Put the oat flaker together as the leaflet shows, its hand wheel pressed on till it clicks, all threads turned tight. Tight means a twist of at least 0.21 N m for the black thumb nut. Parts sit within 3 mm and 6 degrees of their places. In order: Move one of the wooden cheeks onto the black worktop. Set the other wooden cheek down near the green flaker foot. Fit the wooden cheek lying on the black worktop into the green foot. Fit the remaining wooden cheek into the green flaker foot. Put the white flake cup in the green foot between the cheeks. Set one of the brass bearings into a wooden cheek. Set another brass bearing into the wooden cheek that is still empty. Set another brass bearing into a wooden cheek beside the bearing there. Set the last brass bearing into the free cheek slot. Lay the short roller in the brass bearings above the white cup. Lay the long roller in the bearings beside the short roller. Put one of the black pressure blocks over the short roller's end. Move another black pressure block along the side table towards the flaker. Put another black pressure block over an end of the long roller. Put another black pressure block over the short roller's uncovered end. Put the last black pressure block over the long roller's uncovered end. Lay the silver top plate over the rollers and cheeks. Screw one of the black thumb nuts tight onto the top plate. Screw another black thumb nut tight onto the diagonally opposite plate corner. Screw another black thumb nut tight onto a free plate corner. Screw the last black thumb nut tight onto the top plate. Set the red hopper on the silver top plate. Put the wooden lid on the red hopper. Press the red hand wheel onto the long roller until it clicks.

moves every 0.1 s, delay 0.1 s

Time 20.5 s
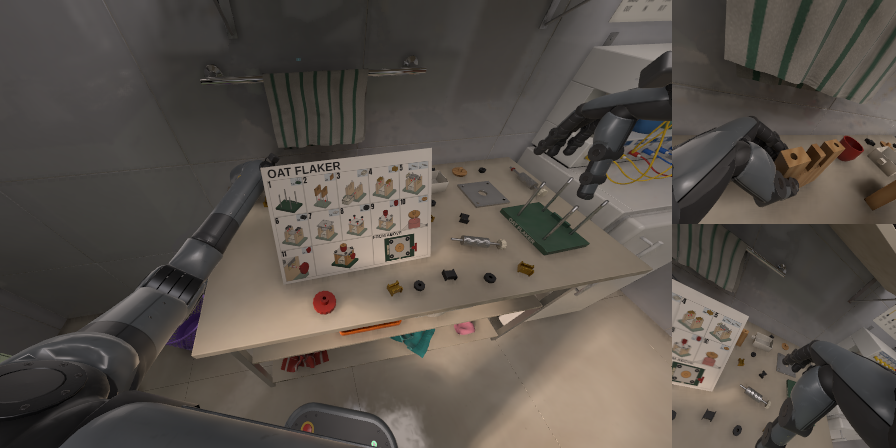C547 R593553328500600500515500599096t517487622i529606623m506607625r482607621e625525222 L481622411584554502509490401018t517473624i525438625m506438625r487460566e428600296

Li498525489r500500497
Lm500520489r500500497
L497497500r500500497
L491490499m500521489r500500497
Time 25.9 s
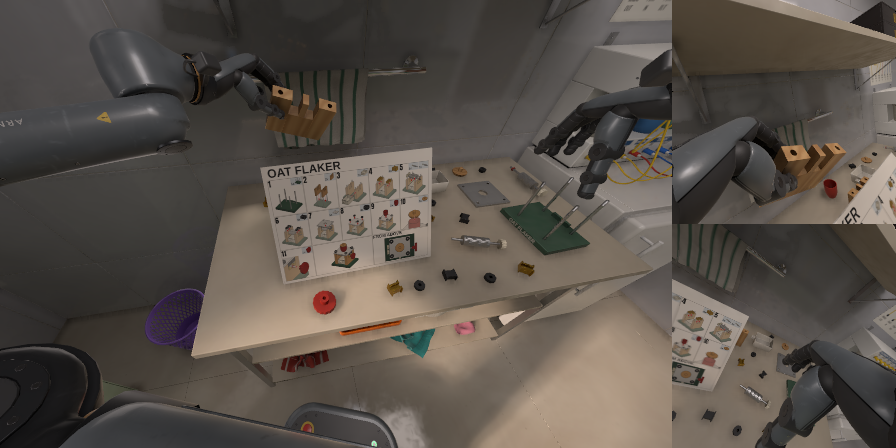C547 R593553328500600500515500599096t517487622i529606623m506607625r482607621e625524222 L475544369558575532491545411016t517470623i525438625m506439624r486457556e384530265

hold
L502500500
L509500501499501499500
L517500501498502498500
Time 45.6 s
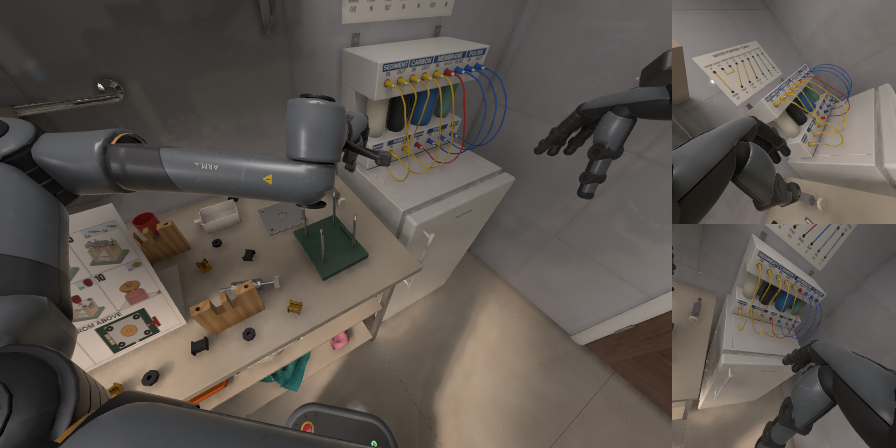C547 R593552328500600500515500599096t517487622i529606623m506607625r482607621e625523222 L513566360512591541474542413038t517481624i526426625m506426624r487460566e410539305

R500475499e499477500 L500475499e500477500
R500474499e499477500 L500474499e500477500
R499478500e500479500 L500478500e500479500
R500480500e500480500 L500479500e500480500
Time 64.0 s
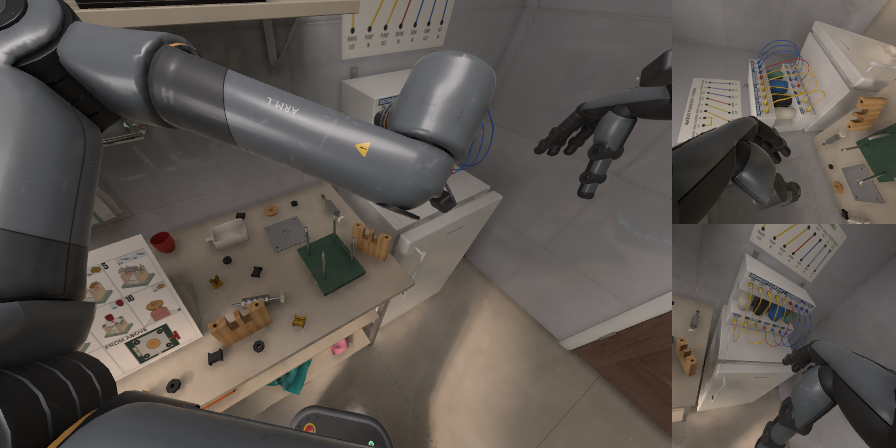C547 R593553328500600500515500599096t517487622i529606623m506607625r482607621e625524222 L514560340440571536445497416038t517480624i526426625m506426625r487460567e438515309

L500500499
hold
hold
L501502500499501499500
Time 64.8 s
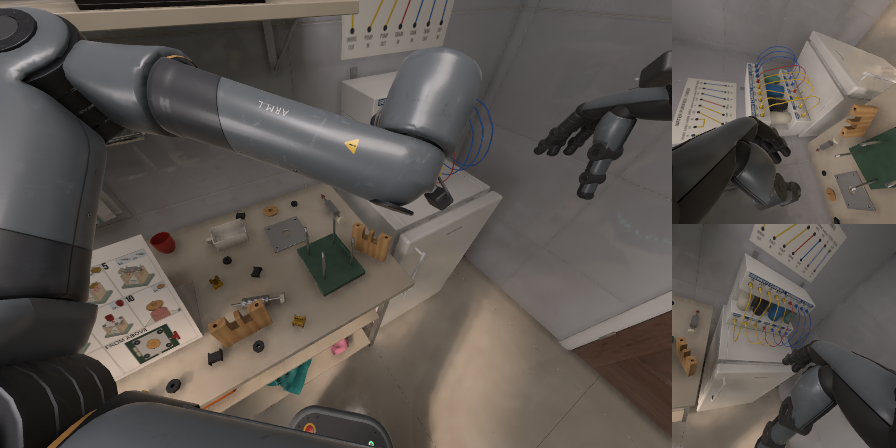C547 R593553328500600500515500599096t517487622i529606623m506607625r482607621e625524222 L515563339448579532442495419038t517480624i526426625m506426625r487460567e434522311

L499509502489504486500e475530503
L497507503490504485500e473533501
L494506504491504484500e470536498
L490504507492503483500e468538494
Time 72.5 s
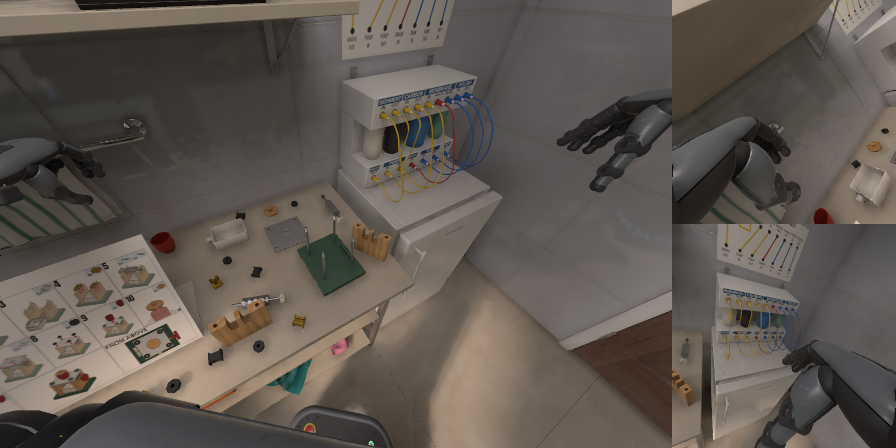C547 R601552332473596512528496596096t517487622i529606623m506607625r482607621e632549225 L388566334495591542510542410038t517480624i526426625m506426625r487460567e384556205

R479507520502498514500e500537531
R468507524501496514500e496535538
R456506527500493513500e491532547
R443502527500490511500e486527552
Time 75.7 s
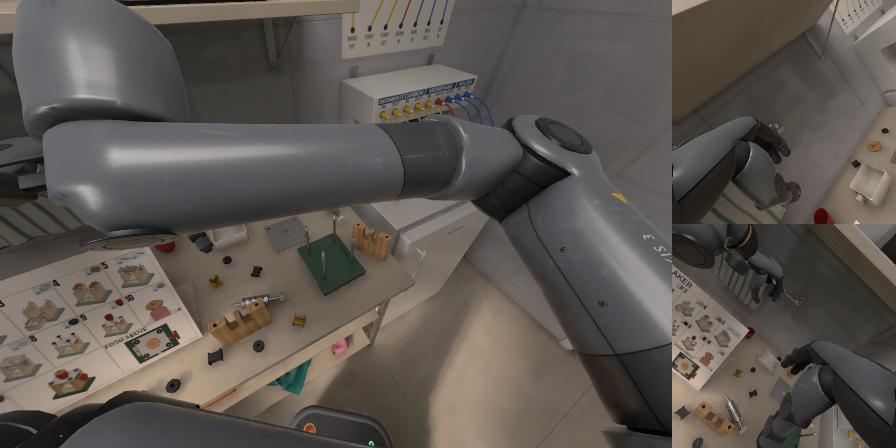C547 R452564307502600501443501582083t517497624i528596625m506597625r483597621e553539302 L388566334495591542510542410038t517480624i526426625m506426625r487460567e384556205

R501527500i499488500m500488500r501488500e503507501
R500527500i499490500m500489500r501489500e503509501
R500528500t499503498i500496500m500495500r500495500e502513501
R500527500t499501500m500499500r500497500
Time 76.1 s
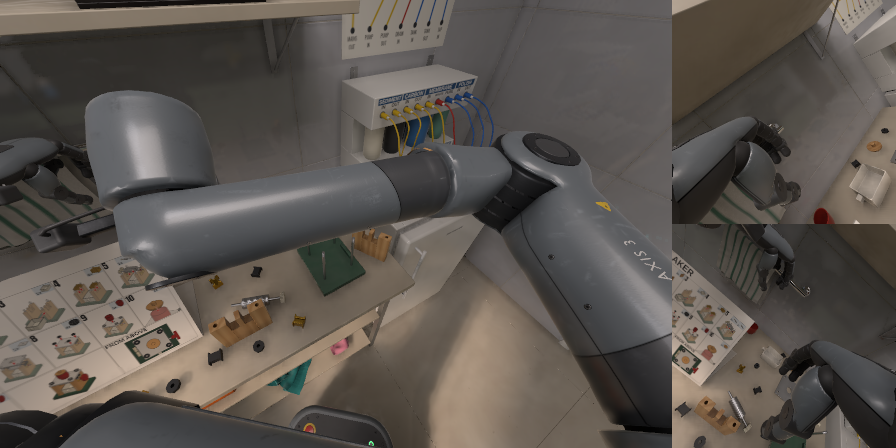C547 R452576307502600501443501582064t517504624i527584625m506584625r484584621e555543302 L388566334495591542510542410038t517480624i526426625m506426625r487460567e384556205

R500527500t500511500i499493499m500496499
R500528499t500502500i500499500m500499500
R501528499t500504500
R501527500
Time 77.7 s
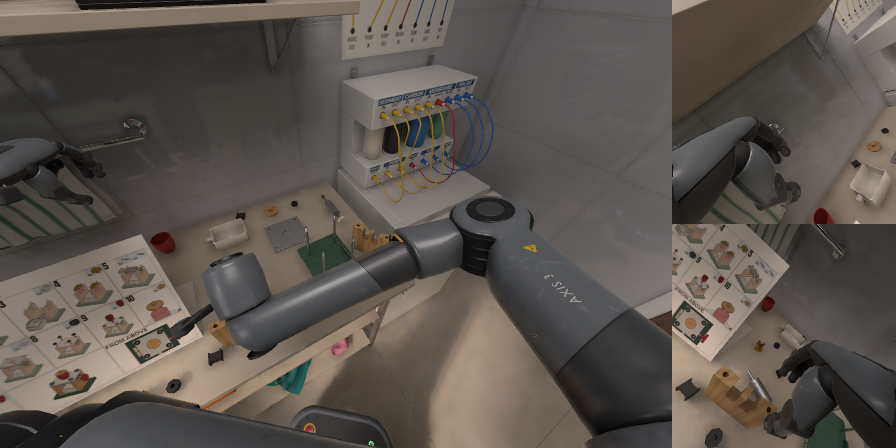C547 R452623307502600500444501583056t517510624i527583625m506583625r484583621e555565301 L388566334495591542510542410038t517480624i526426625m506426625r487460567e384556205

R500508499
hold
hold
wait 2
R495505497t500504500i500495500m500495500r500495500
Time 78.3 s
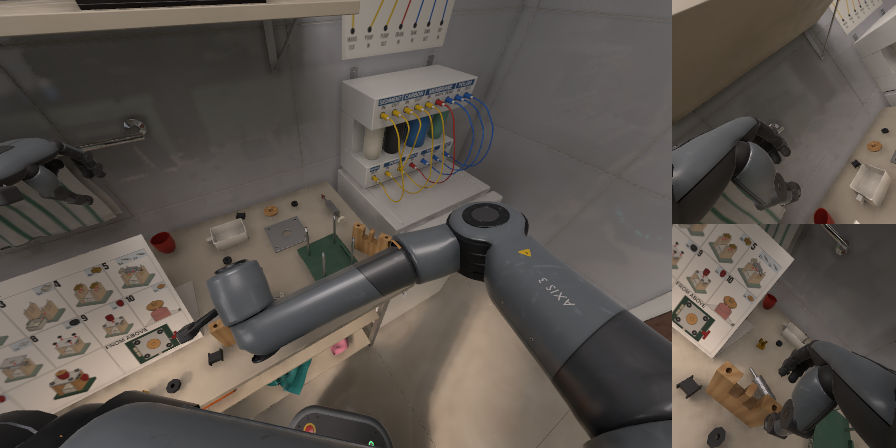C547 R452625307502600500443501582056t517510624i527583625m506583625r484583621e555566301 L388566334495591542510542410038t517480624i526426625m506426625r487460567e384556205

R489511494e489503499
R485519491500500501500t500504500i500495500m500495500r500495500e484508497
R485524491t500504500i500495500m500495500r500495500e485513495
R491527493t500504500i500495500m500495500r500495500e490514495
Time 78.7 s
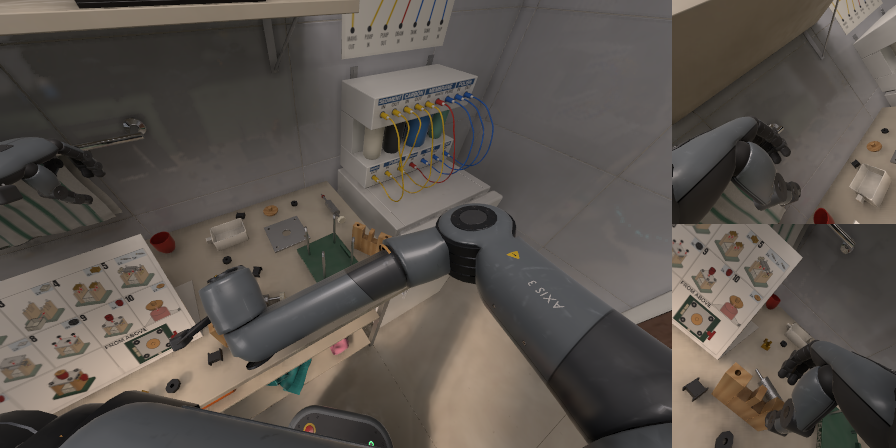C547 R447631304501600500443500582047t517514624i526578625m506578625r485578621e549569300 L388566334495591542510542410038t517480624i526426625m506426625r487460567e384556205

R497527497501500501500t500504500i499495500m500495500r500495500e496512496
R501528499t500504500i499494500m500495500r500495500
R501527500t500505500i499494500m500495500r500495500
R500521500t500505500i499494500m500495500r500495500
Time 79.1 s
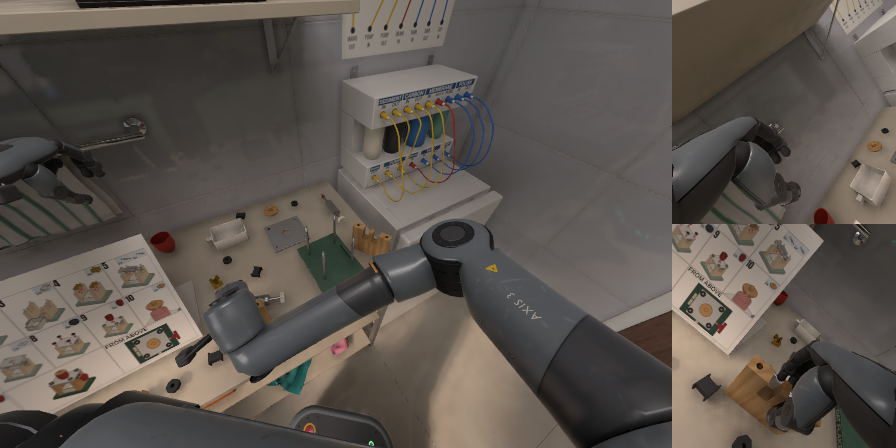C547 R446643303500600501443499582036t517519624i526571625m506572625r485571621e547575298 L388566334495591542510542410038t517480624i526426625m506426625r487460567e384556205

R500515500t500505500i499494500m500495500r500495500
R500508500t500505500i499494500m500495500r500495500
Rt500506500i499494500m500495500r500494500
Rt500506500i499494500m500495500r500494500
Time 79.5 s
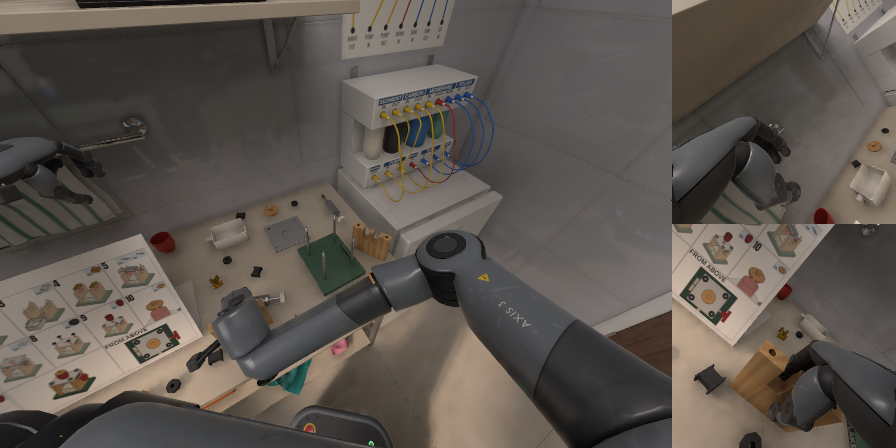C547 R445648303500600501444499583023t517525624i525563625m506565625r486565621e547577297 L388566334495591542510542410038t517480624i526426625m506426625r487460567e384556205

Rt500501500i500499500m500495500r501494500
Ri500499499m500495500r501494500
Rt500505499i500495499m500499500r501494500
Rt502522494i499487496m500497498r500497499
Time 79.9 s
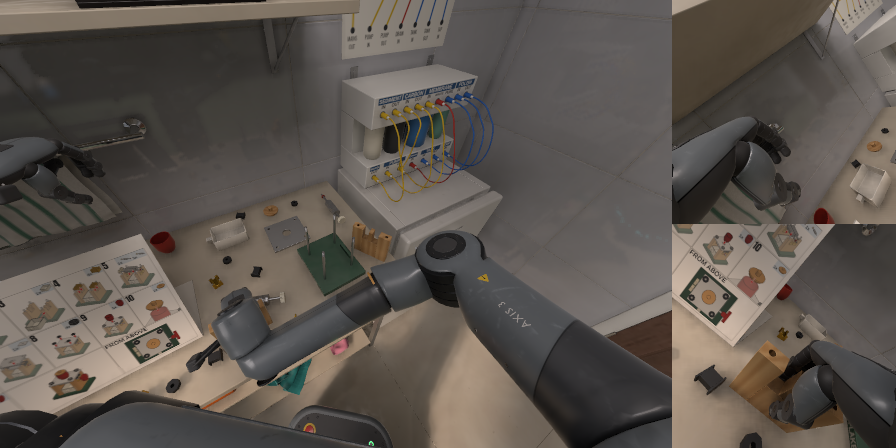C547 R445648303500600501443499583019t517525624i525561625m506560625r486558622e547577297 L388566334495591542510542410038t517480624i526426625m506426625r487460567e384556205

Rt504538485i498479492m500493496r500495498
Rt506547476i498473487m500488494r501492497
Rt506545477r501492497
hold
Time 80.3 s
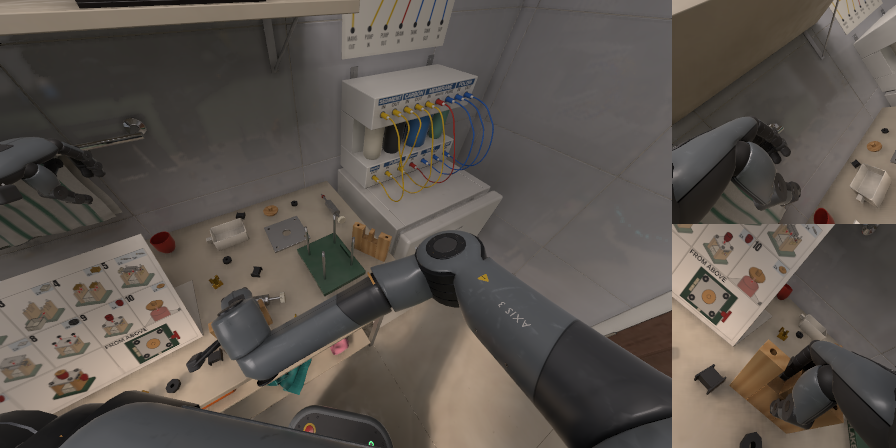C547 R446648303500600501444499583015t517529624i525561625m506560624r486558622e547577297 L388566334495591542510542410038t517480624i526426625m506426625r487460567e384556205

Ri498472487
hold
R501498500
R502489499
R507478499e508487506
R522472498500500499500e523481509
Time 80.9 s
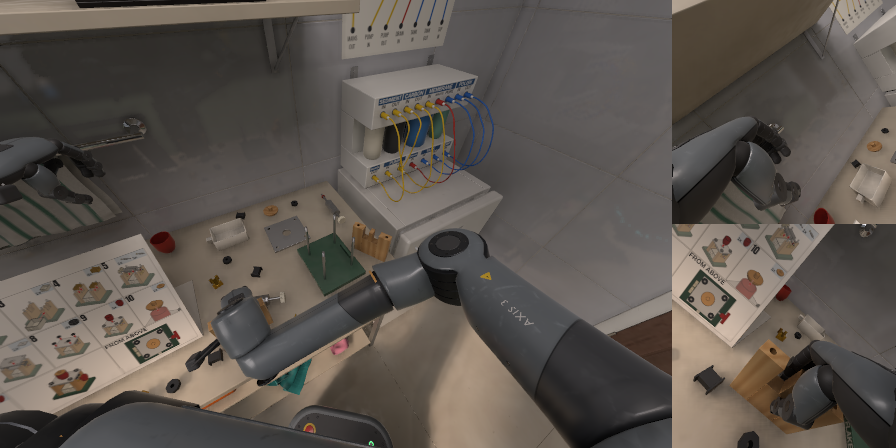C547 R447644302500600501443499582015t517529624i525561625m506560624r486558622e549574298 L388566334495591542510542410038t517480624i526426625m506426625r487460567e384556205

R538470497e536479509
R545470497501499498500
R547470498
R546470502500500498500
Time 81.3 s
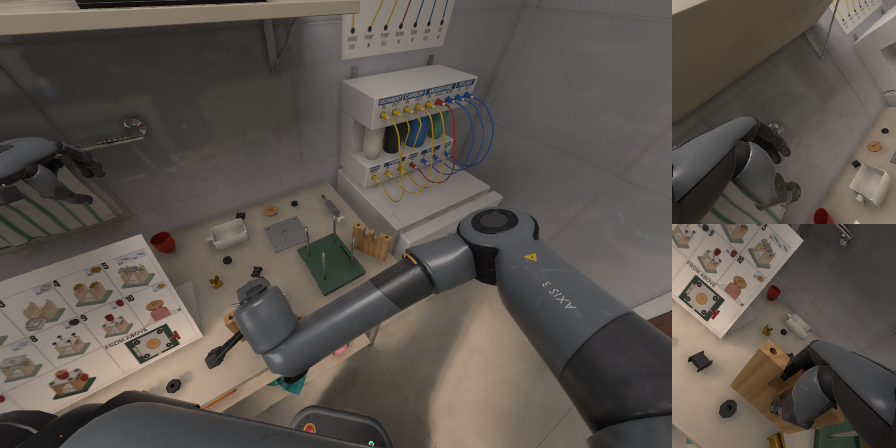C547 R464632302502600502443499582015t517529624i525561625m506560624r486558622e565566301 L388566334495591542510542410038t517480624i526426625m506426625r487460567e384556205

R545470508500500497500e544476496
R542471517501500497500e543473493
R538471525501500498500e541472490
R533473533500500498500e534473489
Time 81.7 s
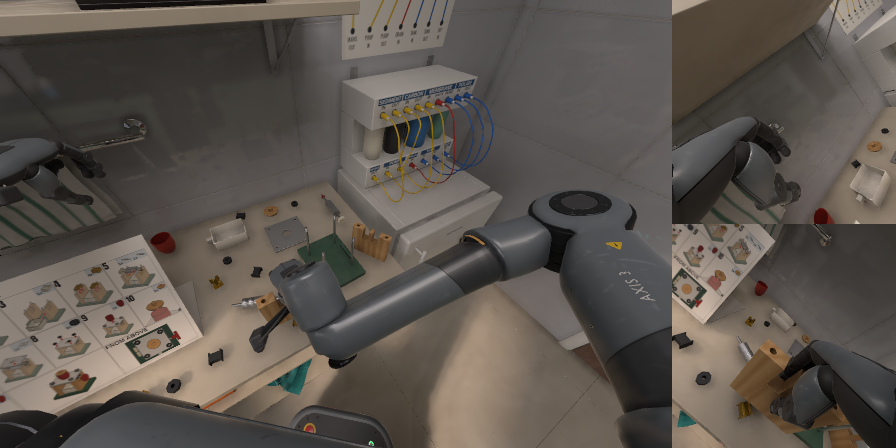C547 R483619309505600503443500582015t517529624i525561625m506560624r486558622e584556298 L388567334495591542510542410038t517480624i526426625m506426625r487460567e384556205

R529475539500500498500e528474488
R526476543501500498500e524476489
R524477544501500498500r501491496
R523478544501500498500
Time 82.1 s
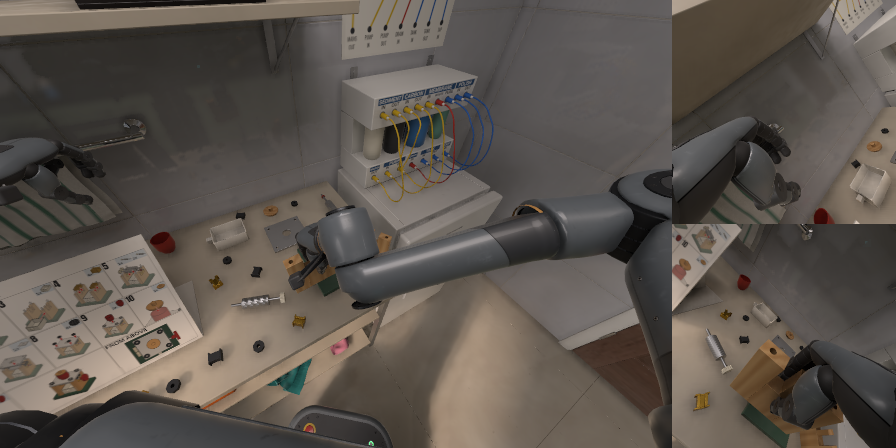C547 R494609326507600504443501582015t517529624i525561625m506560624r486558622e595546293 L388567334495591542510542410038t517480624i526426625m506426625r487460567e384556204

R523480543
R521483541501500499500
R518489536501500499500e505492496
R512500522e500497499
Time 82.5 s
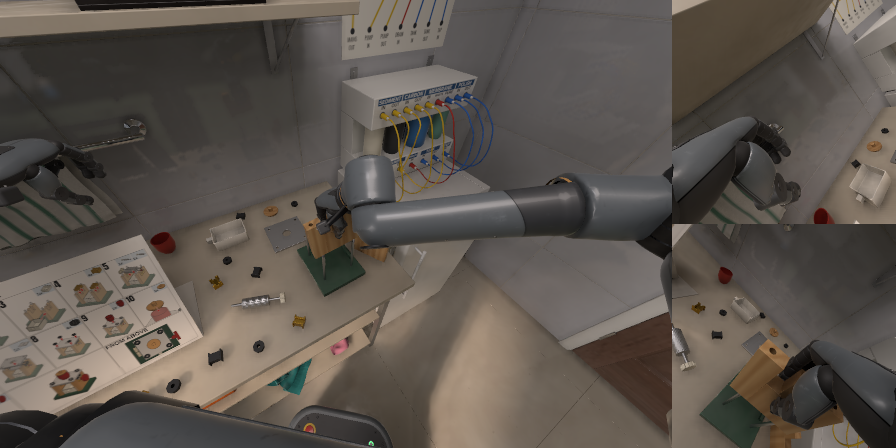C547 R503602344509599505442501582015t517529624i525561625m506560624r486558621e598541291 L388566334495591542510542410038t517480624i526426625m506426625r487460567e384556204

R504508507
R500507499
hold
hold
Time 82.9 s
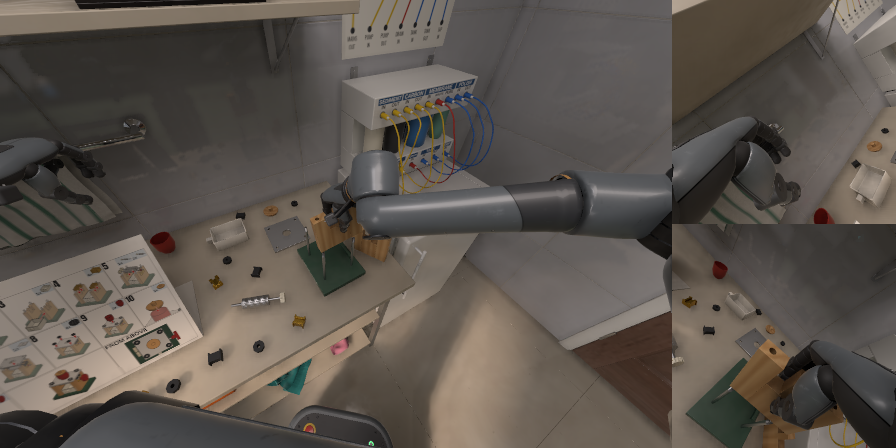C547 R504605346509599505442501582015t517529624i525561625m506560624r486558621e598542291 L388566334495591542510542410038t517480624i526426625m506426625r487460567e384556204

hold
hold
R499501500500499500500
R499503500
R498504500500499500500
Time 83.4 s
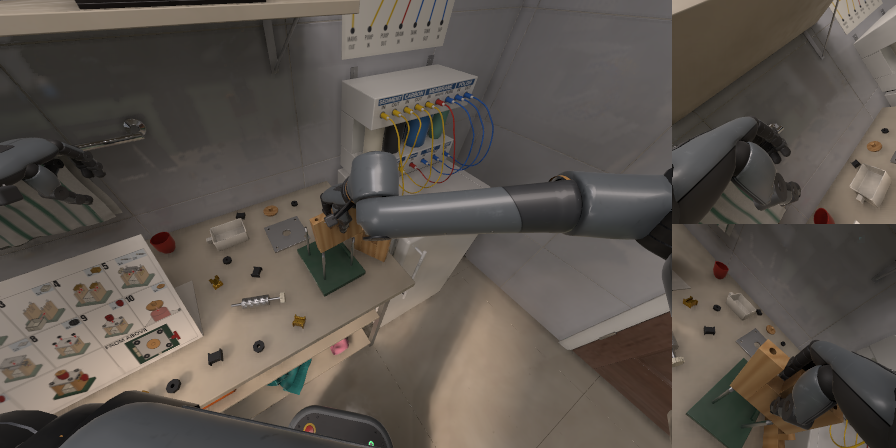C547 R504605346509599505442501581015t517529624i525561625m506560624r486558621e598543291 L388566334495591542510542410038t517480624i526426625m506426625r487460567e384556204

R498504499500499500500
R498505499500498501500
R498505499
R499503500
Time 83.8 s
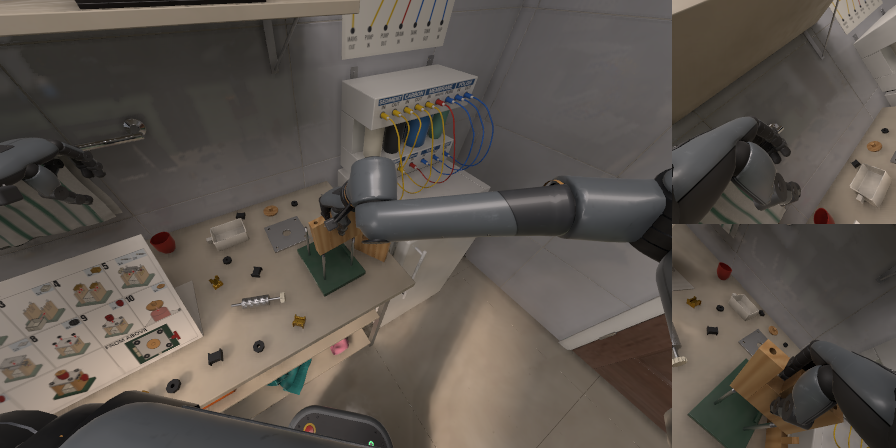C547 R503608346508600506440501580015t517529624i525561625m506560624r486558621e598544291 L388566334495591542510542410038t517480624i526426625m506426625r487460567e384556204

R500503500
R500503500
R500503499
R500504499
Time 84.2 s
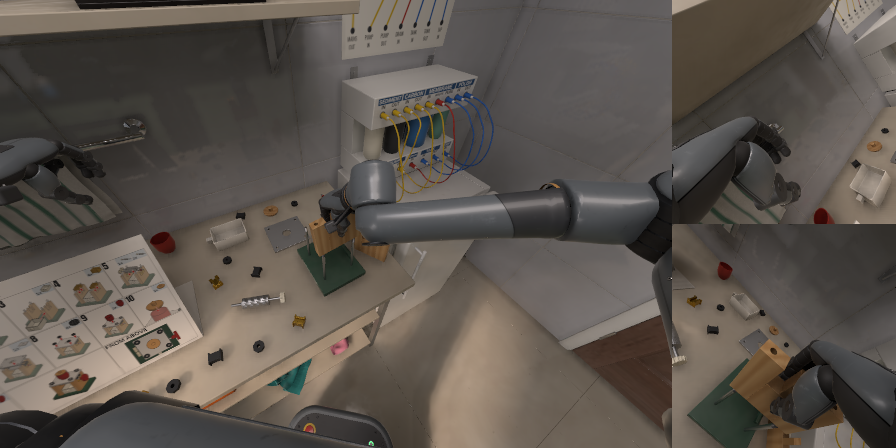C547 R503609346508600506440500580015t517529624i525561625m506560624r486558621e598545291 L388566334495591542510542410038t517480624i526426625m506426625r487460567e384556205

R500506499
R500498500
hold
hold
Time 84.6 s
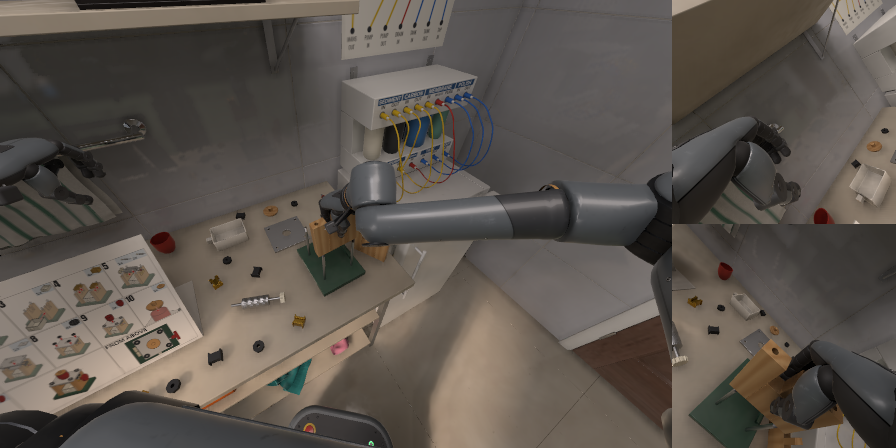C547 R503609346508600505440500580015t517529624i525561625m506560624r486558621e598545291 L388566334495591542510542410038t517480624i526426625m506426625r487460567e384556205

hold
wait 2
R500500501
hold
R499501500
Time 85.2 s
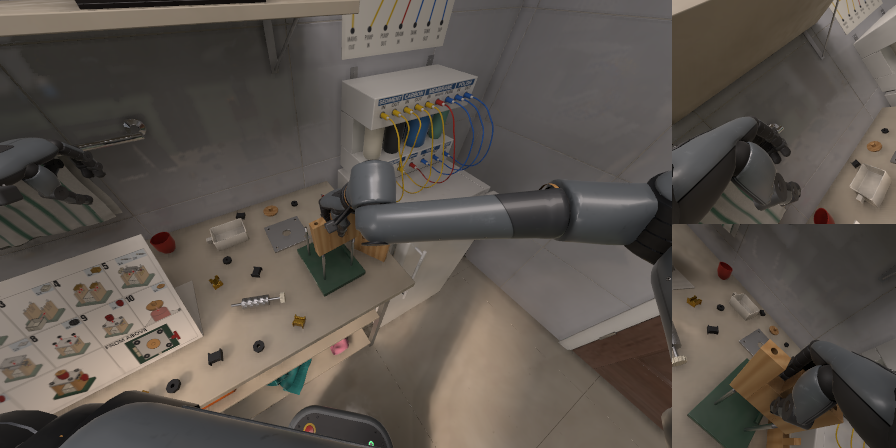C547 R503609346508600506440500580015t517529624i525561625m506560624r486558621e598545291 L388566334495591542510542410038t517480624i526426625m506426625r487460567e384556205

hold
R499500498
R500500498
R501500498
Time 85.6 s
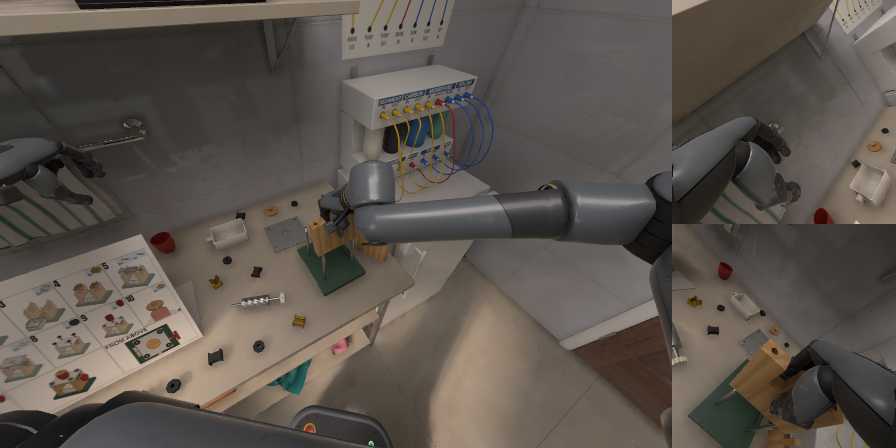C547 R502609346508600505440500580015t517529624i525561625m506560624r486558621e597545291 L388566334495591542510542410038t517480624i526426625m506426625r487460567e384556205

hold
R502500500
hold
R501500501
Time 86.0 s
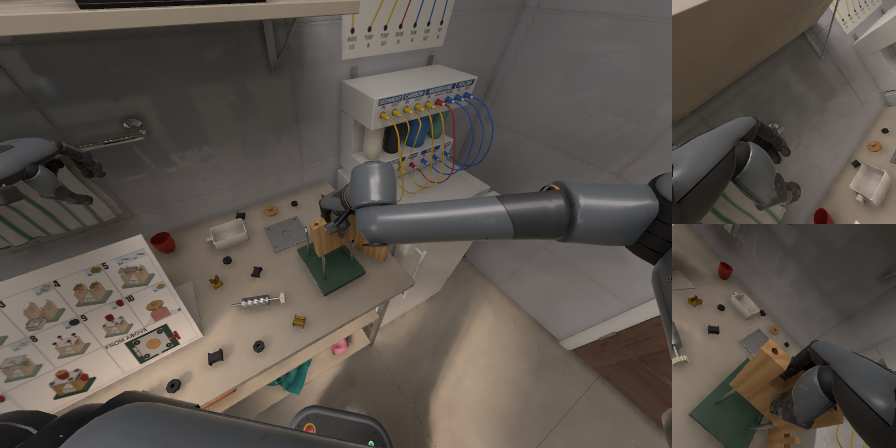C547 R503609346508600505440500580015t517529624i525561625m506560624r486558621e598545291 L388566334495591542510542410038t517480624i526426625m506426625r487460567e384556205

R500500502
R499500502
hold
R499500499
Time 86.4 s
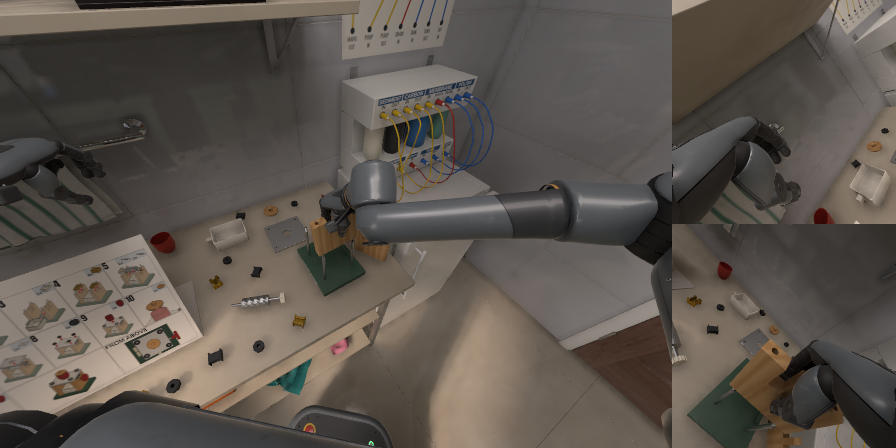C547 R503609346508600505440500580015t517529624i525561625m506560624r486558621e598545291 L388566334495591542510542410038t517480624i526426625m506426625r487460567e384556205

hold
Rt505543478m500489495r501490495
R500500499
hold
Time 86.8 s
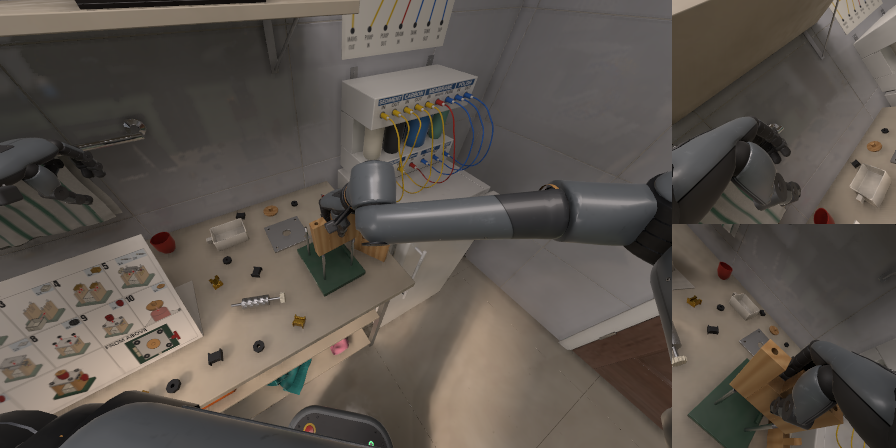C547 R503609346508600505440500580015t517529624i525561625m506560624r486558621e598545291 L388566334495591542510542410038t517480624i526426625m506426625r487460567e384556205

Rr501491496
hold
R500502499
R500503499
R500504499
R500499500
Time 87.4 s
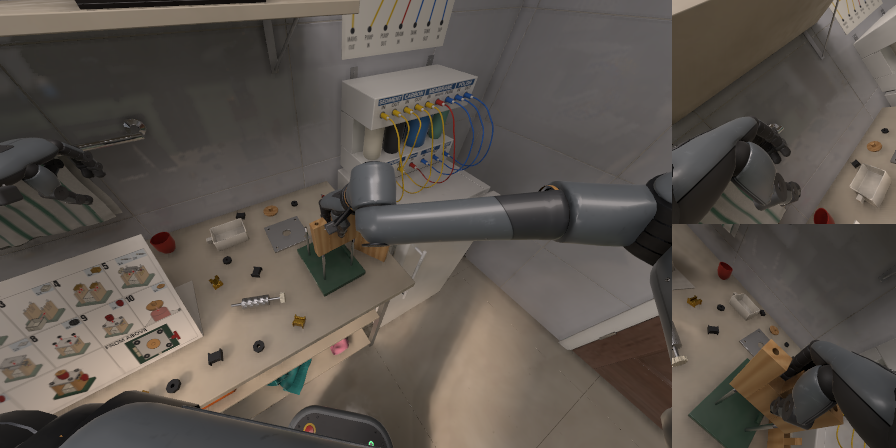C547 R503609346508600506440500580015t517529624i525561625m506560624r486558621e598546291 L388566334495591542510542410038t517480624i526426625m506426625r487460567e384556205

hold
hold
hold
hold
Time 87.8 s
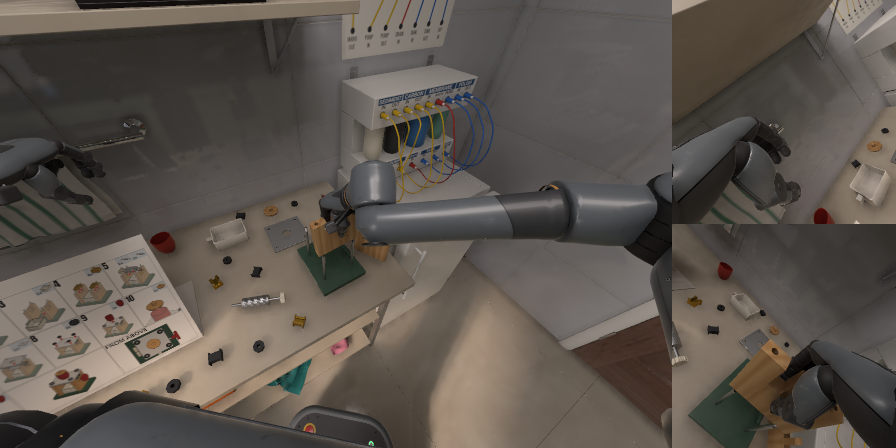C547 R503609346508600505440500580015t517529624i525561625m506560624r486558621e598546291 L388566334495591542510542410038t517480624i526426625m506426625r487460567e384556205

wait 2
R499501501
R499501502
hold
R498500500
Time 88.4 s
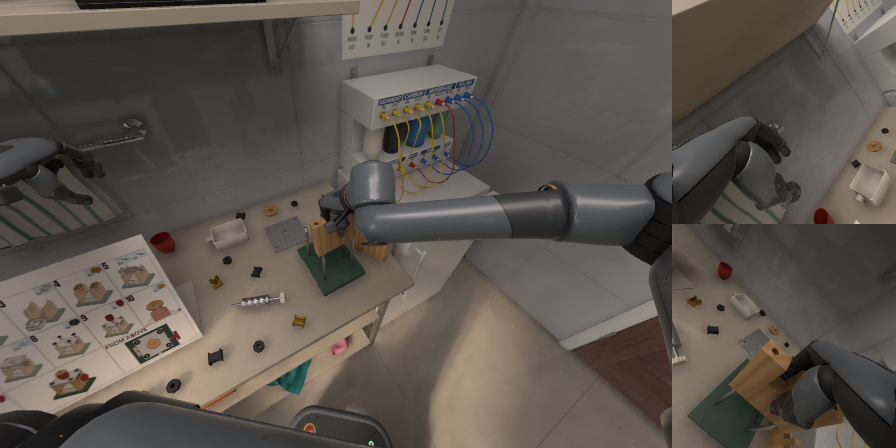C547 R502609346508600505440501580015t517529624i525561625m506560624r486559621e597546292 L388566334495591542510542410038t517480624i526426625m506426625r487460567e384556205

R498500499
R499501498
R500501497
R501500497
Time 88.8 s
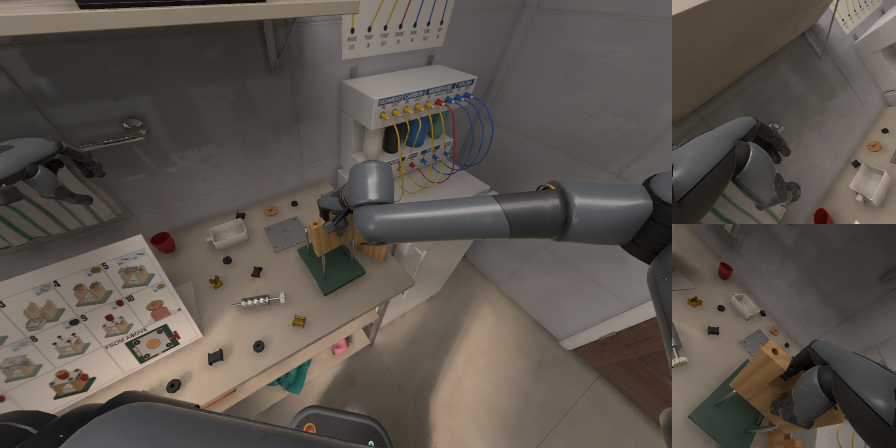C547 R502609346508600505440500580015t517529624i525561625m506560624r486558621e597546292 L388566334495591542510542410038t517480624i526426625m506426625r487460567e384556205

R502500498
R503500499
R503500500
R503500501
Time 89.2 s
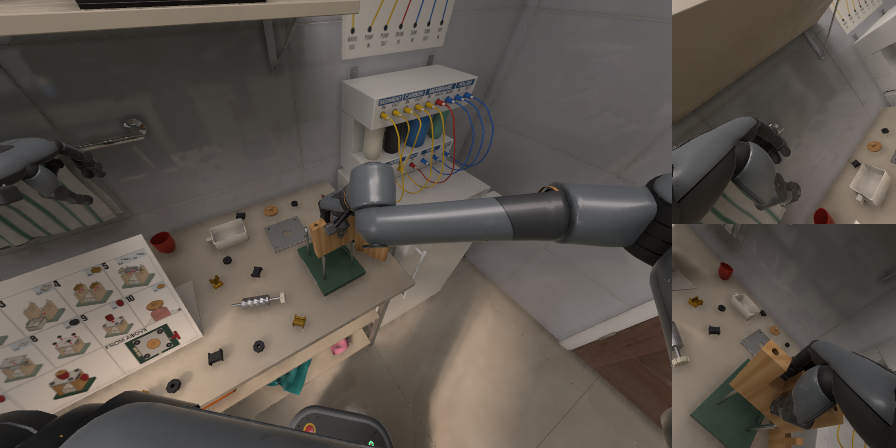C547 R503609345508600505440500580015t517529624i525561625m506560624r486558621e598546291 L388566334495591542510542410038t517480624i526426625m506426625r487460567e384556205

R502500502
R501500503
R500500503
R499500502
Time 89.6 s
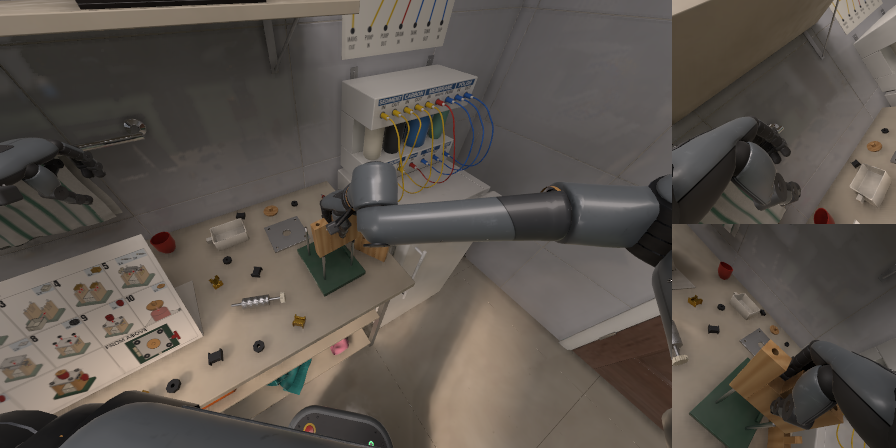C547 R503609346508600505440501580015t517529624i525561625m506560624r486558621e598546291 L388566334495591542510542410038t517480624i526426625m506426625r487460567e384556205

R498499502
hold
R499499500
R499499498
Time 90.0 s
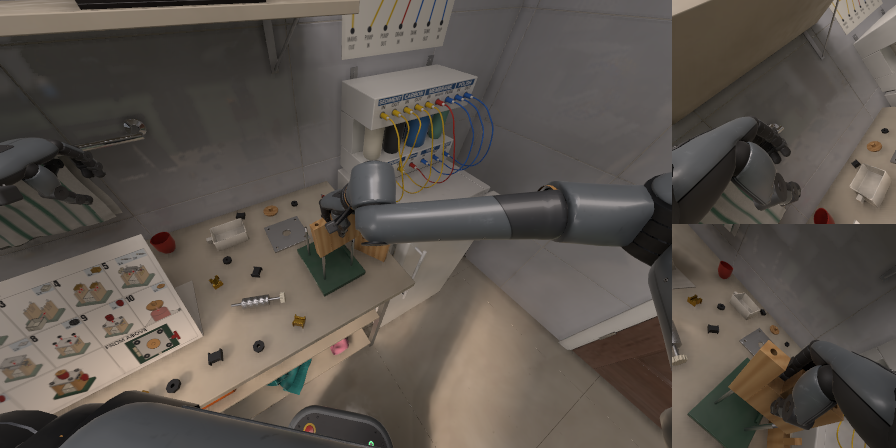C547 R503610347508600505440501580015t516528624i525560625m506560624r486559621e597546292 L388566334495591542510542410038t517480624i526426625m506426625r487460567e384556205

hold
hold
hold
R500500500
R500501500t507543478i498473487
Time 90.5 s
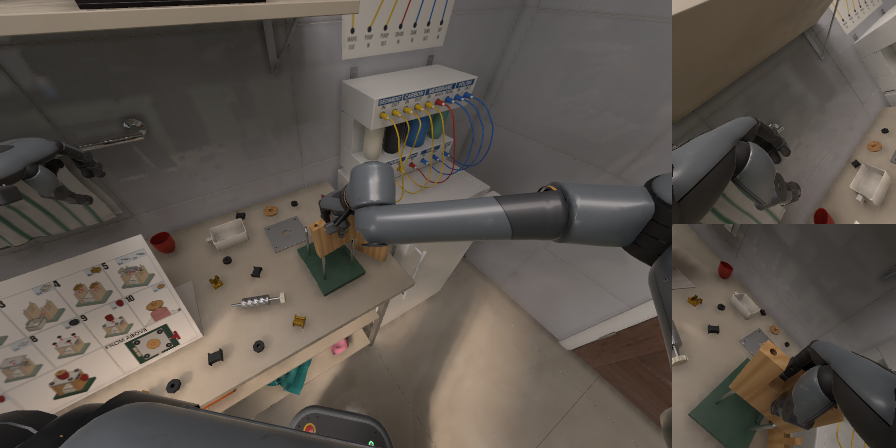C547 R503610346508600505440501580015t516528624i525560625m506560624r486559621e598546291 L388566334495591542510542410038t517480624i526426625m506426625r487460567e384556205

R500502499
R500503499
R500503500500500501500
R501503501499500502500
